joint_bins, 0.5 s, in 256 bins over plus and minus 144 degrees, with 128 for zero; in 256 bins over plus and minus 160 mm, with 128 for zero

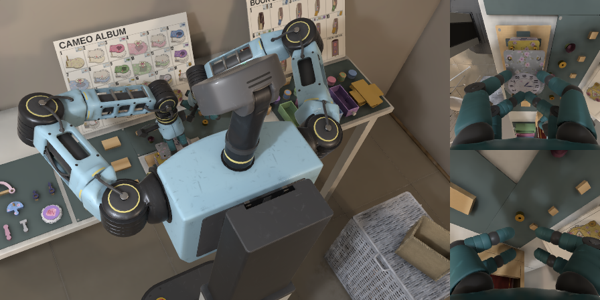R joints 107 27 -130 105 -100 67 -141, 479 -167 57, 21 -25 -95, 77 64 0, 26, tips 19 -21 109, 19 21 109, -19 21 109, -19 -21 109. L joints 97 25 -106 115 -90 64 89, 364 -12 106, 0 -20 -98, 100 0 0, 37, tips 19 26 131, 19 -28 132, -19 -6 127, -19 6 127. Torso joints 691. Base. Camera -371 351 1204, 48 -36 -80, -46 -88 12

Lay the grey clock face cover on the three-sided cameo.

128 128 128 128 128 128 128 58 128 128 128 128 128 128 128 128 128 128 128 128 128 127 128 128 127 128 128 51 128 128 128 128 128 128 128 128 128 128 128 128 128 128 128 128
